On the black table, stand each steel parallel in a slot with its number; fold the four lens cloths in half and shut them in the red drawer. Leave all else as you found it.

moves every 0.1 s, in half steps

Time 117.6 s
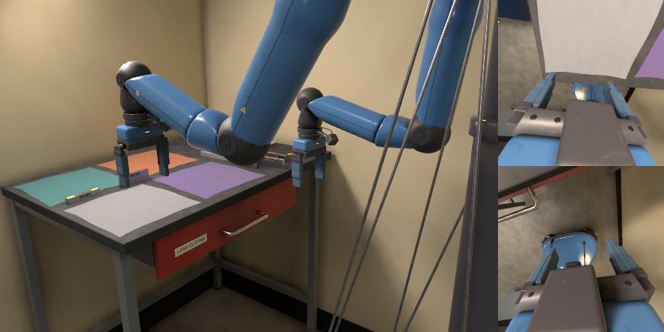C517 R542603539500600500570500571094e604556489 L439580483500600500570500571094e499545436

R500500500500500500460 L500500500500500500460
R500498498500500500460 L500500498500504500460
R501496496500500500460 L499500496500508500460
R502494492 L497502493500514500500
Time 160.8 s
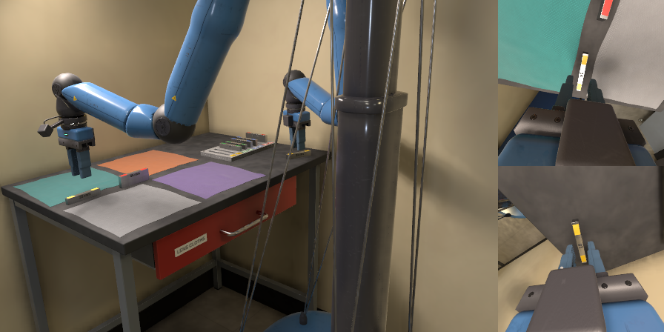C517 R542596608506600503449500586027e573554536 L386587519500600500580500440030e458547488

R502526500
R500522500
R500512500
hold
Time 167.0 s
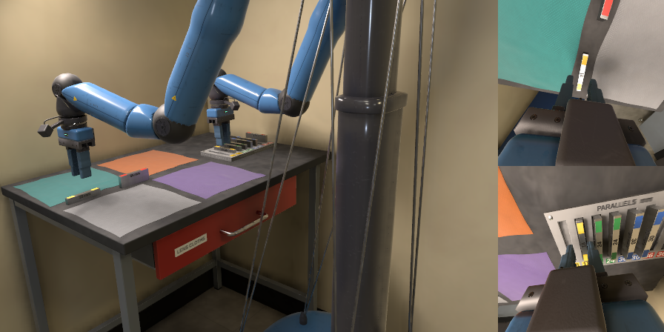C517 R475593622505600496560500580026e535549577 L386588519500600500580500440026e458547488

R468494457500474502500 L500504498
R459498449500470500500 L500504498
R456498446500468500500 L500504498
R454498444500466502500 L500504498
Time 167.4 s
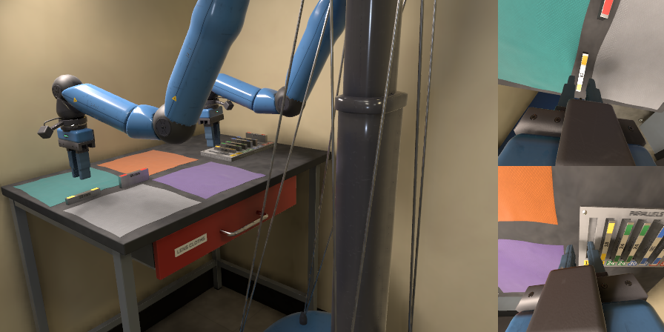C517 R466592611506600497541500591026e531549574 L386589519500600500580500440024e458547488

R454498444500466502500 L500504500
R456498446498468502500 L500504500
R456498446498468502500 L500504498
R456498446500468502500 L500506498
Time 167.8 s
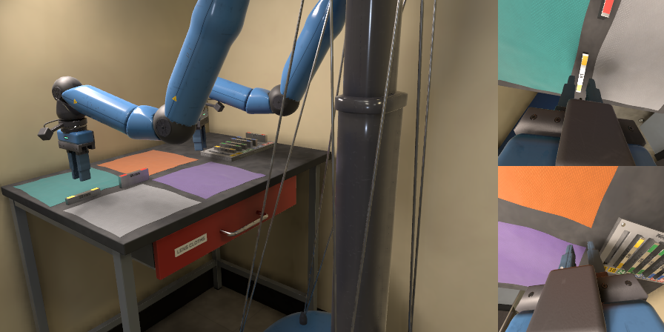C517 R456592599505600498517501599026e526547571 L386590519500600500580500440024e458547488

R454498446499468504500 L500506498
R456498444499466504500 L502504498
R456498444500466502500 L502504500
R454498446500468502500 L500504500
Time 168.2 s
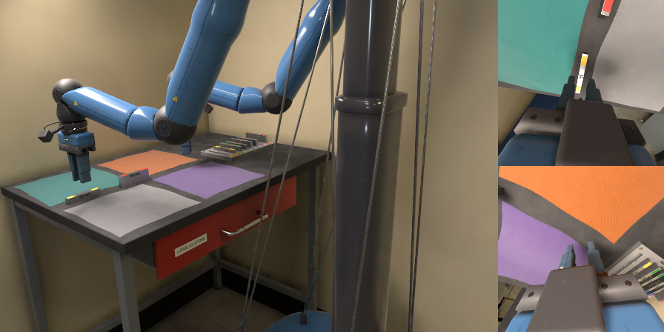C517 R446591586504600499491501600026e520545567 L386591518500600500580500440024e458547488

R456498446500468502500 L500504498
R456498444500468502500 L500504498
R454498444500468502500 L500504498500498500500
R454498444500466502500 L500504498
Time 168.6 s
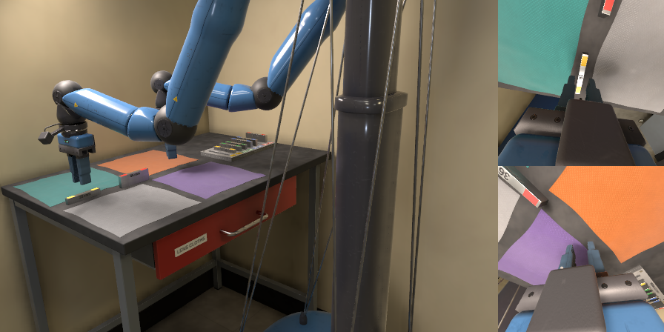C517 R435591574503600500466501594026e512540563 L386592518500600500581500441024e459548487

R456498446500466502500 L500506498
R456498446498468502500 L500506500
R454496446498468502500 L500504500
R454496446499468504500 L500504500
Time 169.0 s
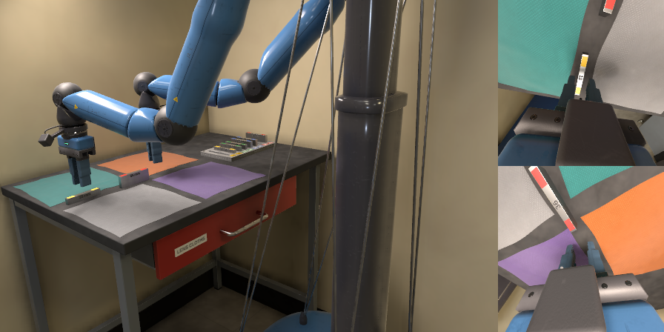C517 R425591562502600500443501582026e503534558 L386593518500600500581500441024e459548487

R456498444499468504500 L500504498
R457498447500470502500 L502504498
R460498453500472502500 L502506498
R472504466500478502500 L500508500
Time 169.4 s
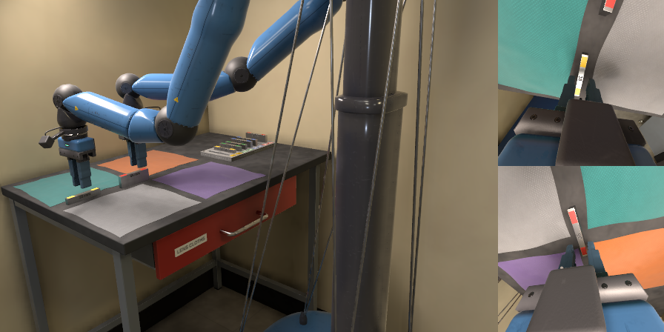C517 R415591550501600500425501566026e494525553 L386594518500600500581500441024e459548487

R483512480500488502500 L500512500
R491520492 L500518500
R498526498500498502500 L502522500
R500528498 L502522500
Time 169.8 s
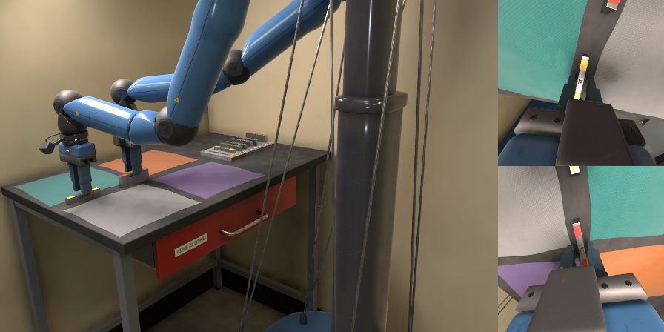C517 R413595548500600500421500562026e491521551 L386598518500600500581500441024e460548487

R500522500500500500500 L500518500
R500512500 L500510500
hold
hold
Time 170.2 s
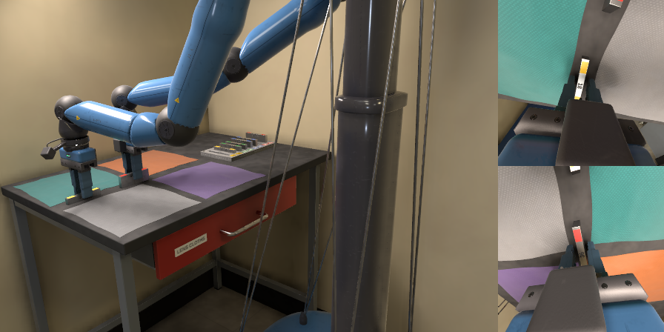C517 R413599547500600500421500562026e490519551 L386601518500600500581500441024e460548487

hold
hold
R500500500500500500474 L500500500500500500476
hold
R500498500
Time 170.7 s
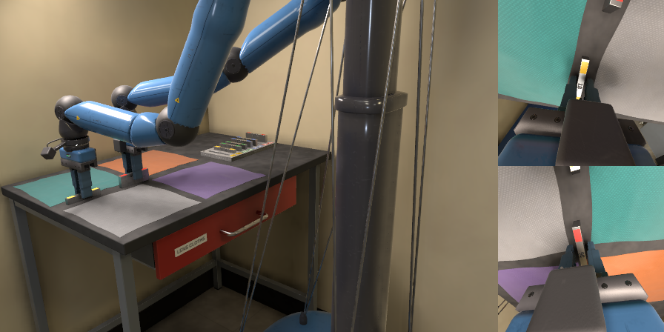C517 R413599547500600500421500562026e490519551 L386601518500600500581500441012e460548487

hold
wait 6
R502502498
hold
hold
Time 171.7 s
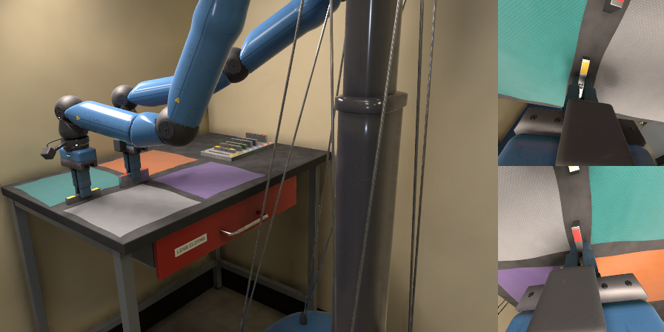C517 R413599548500600500421500562012e490519551 L386601518500600500581500441011e460548487

R502486498 L500484498
R504472501 L502470500
R503458505500502500500 L505464505500498500500
R510456512500508500500 L510462512500494502500
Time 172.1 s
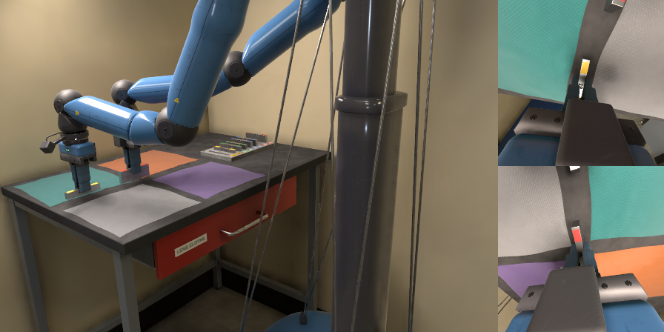C517 R413594548500600500422500562012e492522552 L387596518500600500581500442011e460548487

R523468527500518500500 L522472525500486500500
R536486544500526500500 L533488537500478500500
R541494551500530500500 L540496547500474500500
R544496554500532500500 L541498549500474500500
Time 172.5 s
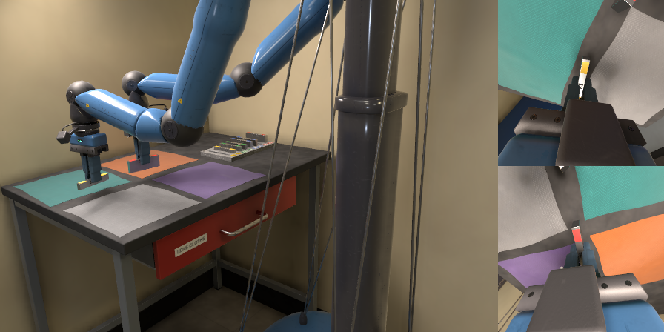C517 R420590556500600500434500575012e500531556 L393593526500600500589500455011e463549489

R546496554500532500500 L542498547500474500500
R544496554500532500500 L542496547500472498500
R544494554500534500500 L541496549500472498500
R544494554500534500500 L541498549500474500500
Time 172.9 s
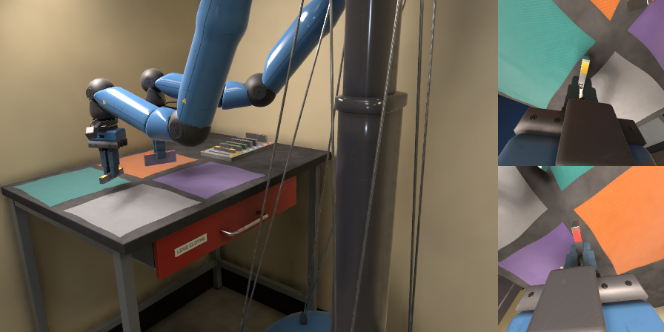C517 R430589569500600500456500590012e510539561 L402593537500600500597500475011e466550492

R544496554500532498500 L541498549500474500500
R544496554500532498500 L541496549500472500500
R544494554500532500500 L542496547502472500500
R544494554500532500500 L542498547502472500500
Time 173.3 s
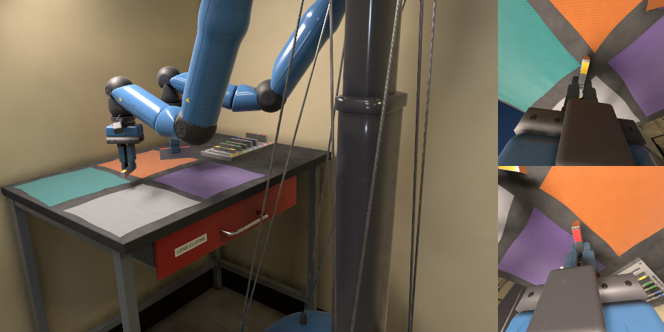C517 R440588581500600499480501598012e518544565 L411592548500600500600500495011e470550495

R544496554502534500500 L543498549500472500500
R546496554502532498500 L541496549500474500500
R546494554500532500500 L541496549500474498500
R544494554500532500500 L541496549500472498500
